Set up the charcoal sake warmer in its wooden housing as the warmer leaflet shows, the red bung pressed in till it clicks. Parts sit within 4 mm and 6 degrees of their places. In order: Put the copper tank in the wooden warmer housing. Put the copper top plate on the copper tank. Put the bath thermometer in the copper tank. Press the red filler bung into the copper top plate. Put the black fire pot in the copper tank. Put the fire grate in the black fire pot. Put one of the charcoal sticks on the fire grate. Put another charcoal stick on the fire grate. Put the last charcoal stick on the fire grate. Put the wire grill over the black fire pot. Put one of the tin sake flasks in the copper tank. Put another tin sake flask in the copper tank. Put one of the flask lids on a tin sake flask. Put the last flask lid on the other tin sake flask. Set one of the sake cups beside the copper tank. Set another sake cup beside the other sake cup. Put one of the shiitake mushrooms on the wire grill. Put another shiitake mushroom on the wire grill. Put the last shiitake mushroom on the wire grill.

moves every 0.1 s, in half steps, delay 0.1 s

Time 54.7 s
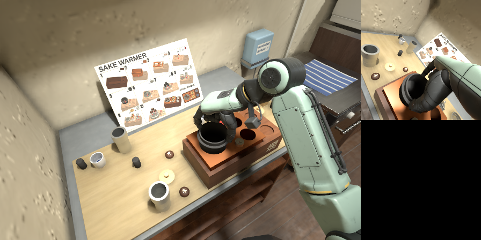C546 R518616347499600501418498557056t520505649i519605650m508553576r486552567e573603265

R501498502502500499500
hold
hold
R499496498500500500500
hold
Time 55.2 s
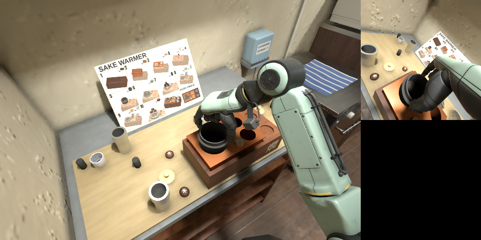C546 R518616348499600502418498558056t519505649i519605650m508554576r486552567e573603264

R500508500
R500524500
R501534497
R501530497
R501522497
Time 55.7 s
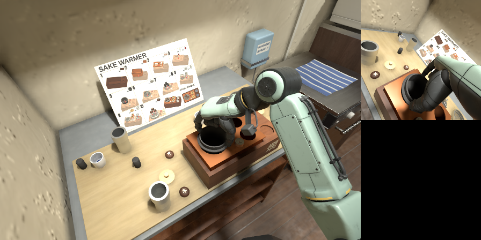C546 R518622347499600501418499558056t518505649i519605650m508554576r486552567e574603262

R500516500
R500510500
hold
hold
hold
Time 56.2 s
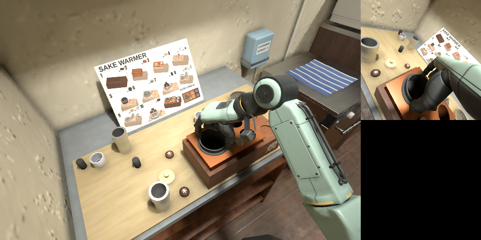C546 R518625347499600502418498558056t518505649i519605650m508554576r486552567e574603260

hold
R501498497
R501498496t502533497
hold
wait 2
R500498500t502525499i503475498
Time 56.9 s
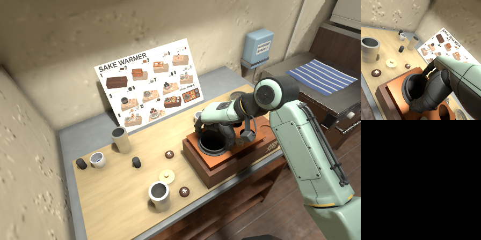C546 R518625347499600502418498558056t519505649i519605650m508554576r486552567e575603259

Rt501509500i501491500
Rt500499500i500501500
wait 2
Rt500500501i499500500
Rt500498500i500503500
Rt500494500i500508500m500499504r500498503
Rt500492500i500510500m500498508r500499506
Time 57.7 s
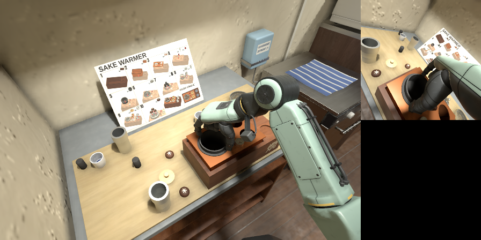C546 R518625347499600502418498558062t519501649i519609650m508554576r486552567e575603259

Rt501495500i500506500m500498509r501499506
Rt501499500m500499508r501499507
R500490500m500500506r500499506
R500480500r500498505
R500476500
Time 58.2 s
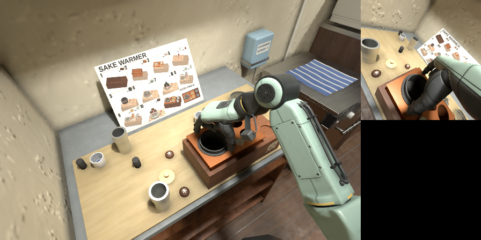C546 R518623347499600502418498558070t519495649i519617650m508552588r486550577e574603260

R500478500r500499502
R500486500
R500494500
hold
hold
R504480511500502500500i500498500
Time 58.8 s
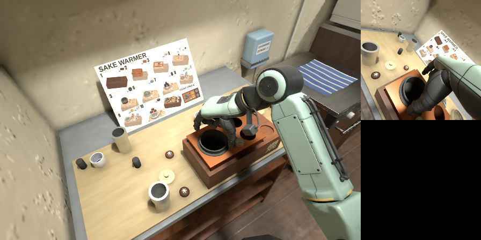C546 R518620347499600502418498558070t519495649i519617650m508552589r486548580e574603261

R507462527500506500500t500504500i500495500
R514462557498514501500t500508500i500492500
R520474582497522499500t500510500i500491500
R521488594499526498500t500510500i500490500
R522500596500526500500t500510500i500489500
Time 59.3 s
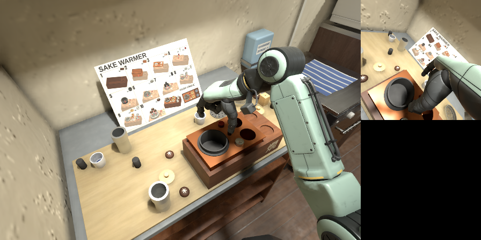C546 R521613358499600501425499566059t520503649i519609650m508552589r486548580e571601273

R524508595500524500500t500510500i500489500
R524512595502524499500t500509500i500489500
R524518595502526499500t500509500i500489500
R523524593502526499500t500509500i501489500
R523530591502526499500t500509500i500495500
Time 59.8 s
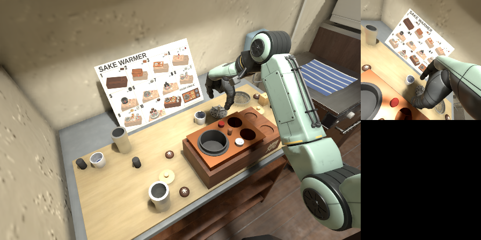C546 R527615384499600500442500582036t520517649i519592650m508552589r486548580e568596289

R521538588502526499500t500501499i500497499
R520548582502524499500t501511498i502487498m500500498r500500498
R519556572502524499500t500501500i500498500m500500501r501500500
R513558548504516499500t500503501r501500500
R506554525504508499500t499499501r500500501
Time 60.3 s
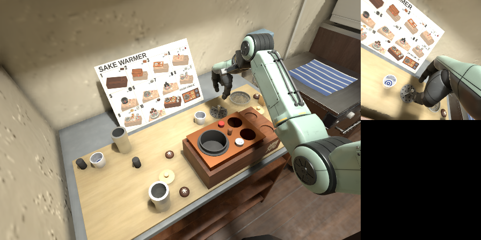C546 R533626408499600498463502593018t520529648i521579649m508552588r487548579e567590301

R502534508
hold
hold
hold
R500526500t500504500i500499500
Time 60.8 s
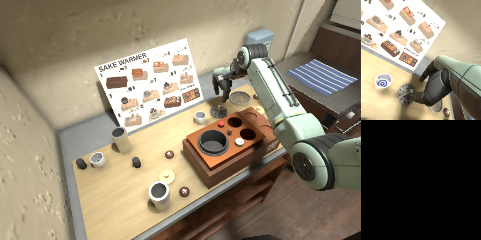C546 R534633411500600500466500594021t519528649i520584650m508552590r487548580e567589302

R498550501t500507500i500495500
R499558498
R499550498t500506500i500495500
R500536500t500505500i501495500
R500520500t500505500i501495500
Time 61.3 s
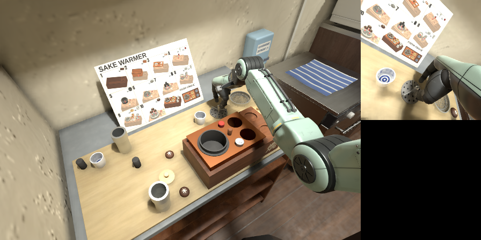C546 R533645411500600499466501594012t519535649i520579650m508552590r487548580e567590301

R500508500t500505500i501495500
Rt500505500i500495500
Rt500505500i500495500
Rt500505500i500495500
Rt500500499i501495500
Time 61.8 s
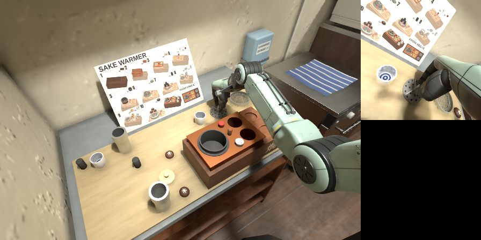C546 R533648411500600500466500594001t520542649i521572650m508552590r487548580e567590301

Rt500505498i500496499m500500499
Rt501512496i502490496m500500497r500500497
Rt502519494i503485494m500499496r500500496
Rt502519494i503484494m500500496
Rm500500496r500500497
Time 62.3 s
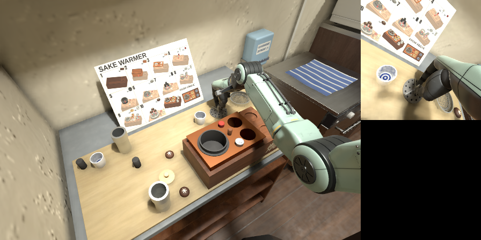C546 R533648411500600500466500594000t520544649i522569650m508552587r487549577e567590301

R500494500m500500496r500500497
R499474498m500500496r500500497
R499450498500498500500m500500496r500501497
R498430492500484500500m500500496r500501497
R496416482500472500500
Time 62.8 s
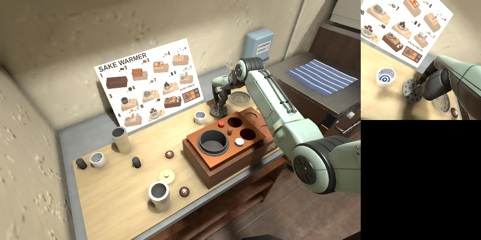C546 R533642411500600500465500594000t519544648i522569650m508552581r487549573e567590300

R495414470500466500500t503517494i502483494m500501497r500501497
R492418461498464501500
R488428449498466501500
R485434440497466499500m500501498r500501498
R483446428497464499500
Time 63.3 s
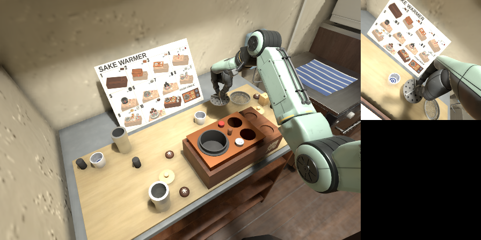C546 R531620402500600501439499580000t519545648i521569650m508553577r487550569e569590300

R482454424498464501500
R481464420496464501500
R480468416496464501500
R479476414496466499500
R479482412497466499500
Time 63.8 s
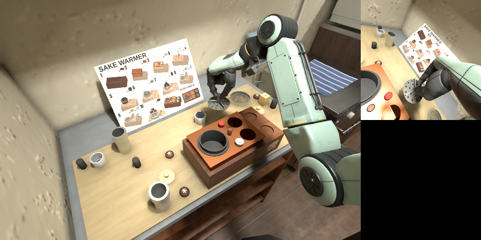C546 R526608381500600501417499555000t519545648i521569650m508554575r487551567e569593295

R478488410498464501500
R480494410496464501500
R480504412496464499500
R480514416497466499500
R483528434498478501500
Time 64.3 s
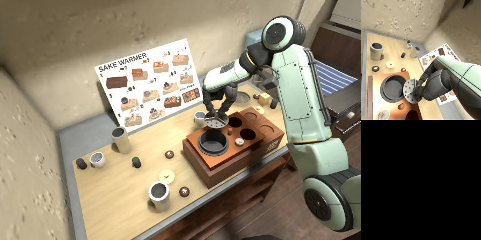C546 R521606357500600501403500525000t519545648i521569650m508554575r487551567e569597286

R488536456496490501500
R495526477
hold
hold
hold
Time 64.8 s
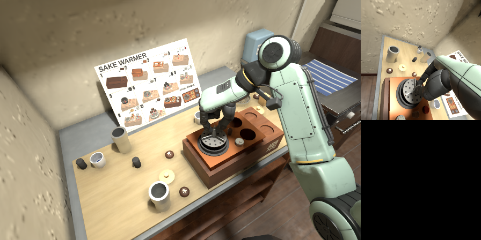C546 R518612347500600500401500515000t519545648i521569650m508554575r487551567e570600277

R501500497501502502500
R501502496501504504500
R501506496
R502510499
R500518500t504517494r500501500
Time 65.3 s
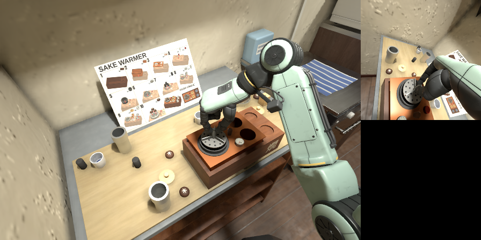C546 R518613346498600500401498517000t519545648i521569650m508554575r487551567e571600276

R500520500
R499512498
hold
hold
hold
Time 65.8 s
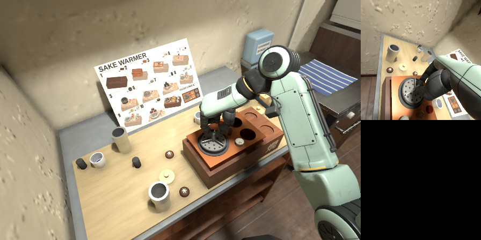C546 R518616346498600500401498517000t520545648i521569650m508554575r487552567e571601274

R501522502500502500500
R503544501499504503500
R502550499
R500544500
R500532500
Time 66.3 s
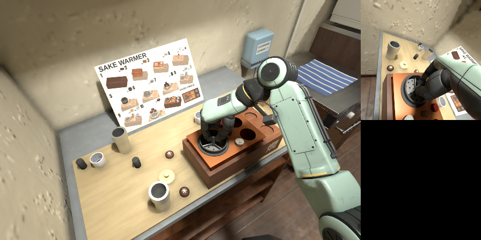C546 R519624347497600499402497518000t520545648i521569650m508554575r487552567e572602270

R500520500
R500508500
R499502498
hold
hold
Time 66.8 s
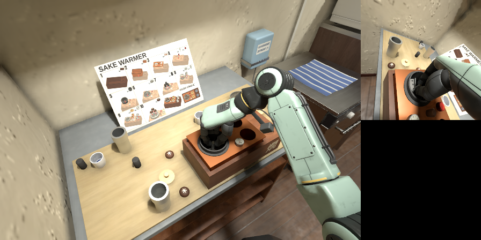C546 R518629347497600500402497519000t520545648i521569650m508554575r486552567e573602269

Rt503512496i502487495
Rt501504499i501495499
Rt500499500i500501500
hold
Ri500501500
Rt500499500i500501500
Rt500497500i499503500
Rt500494500i499506500m500498503r500498503
Ri499504500m500499505r500497507
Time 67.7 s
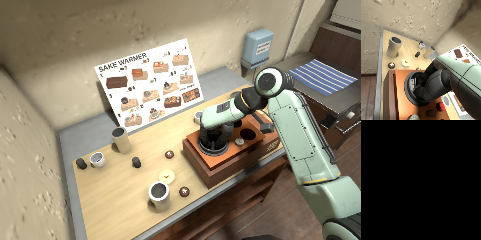C546 R518629347497600500402497518004t519541649i521573650m508554575r487552567e573602268

Rm500499510r500497508
R500496500t500499500i500499500r500498508
R500480500t500495500i500502499m500500504r500499506
R500460500t500492500i499506499m500500503
R494450500t500490500i499510500m500500503
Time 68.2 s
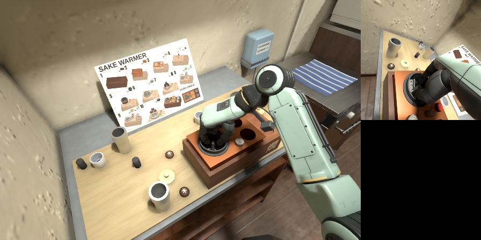C546 R518626347497600500402497518011t519535649i521577650m508552585r487548578e573602269

R481450500t500489500i499511500
R449462504496502501500t500491500i499509500m500500503
R418478505492504502500
R403490505492506501500
R401498504492508502500i500501500
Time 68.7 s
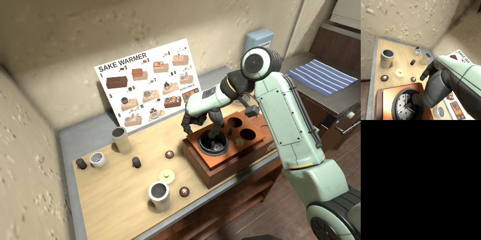C546 R505616347497600496402497521031t519522649i519590650m508552590r487548579e568600276

R401502504493508504500
R401506504492508502500
R401510504493508504500
R401516504493508504500
R401522504491506505500
